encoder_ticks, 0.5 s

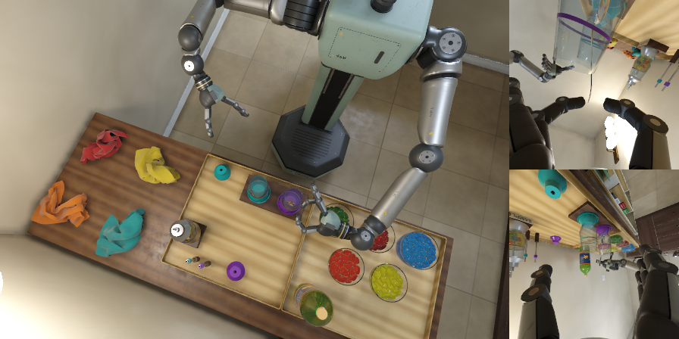R joints 134 105 -121 116 -61 28 -29, 469 -375 284, 46 65 -60, -81 58 1, 126, tips 0 -76 145, 23 74 147, 0 74 147, -23 74 147. L joints 74 17 -112 38 43 69 33, 681 -20 226, -11 -99 -8, 95 -8 -29, 24, tips 0 22 129, 23 -102 129, 0 -20 131, -23 -100 132. Torso joints 809. Base. Camera 849 -122 1232, -25 -10 -96, -34 94 -1
3575,3241,672,3373,1349,2365,1717,126,0,-76,145,23,74,147,0,74,147,-23,74,147,2887,2243,773,2483,2534,2833,2422,24,0,22,129,23,-102,129,0,-20,131,-23,-100,132,809,0,0,2048

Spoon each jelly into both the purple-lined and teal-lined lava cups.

3575,3241,672,3373,1349,2365,1717,126,0,-75,145,23,74,147,0,74,147,-23,74,147,2899,2238,744,2510,2547,2796,2411,17,0,19,128,23,-102,130,0,-14,129,-23,-102,129,809,0,0,2048
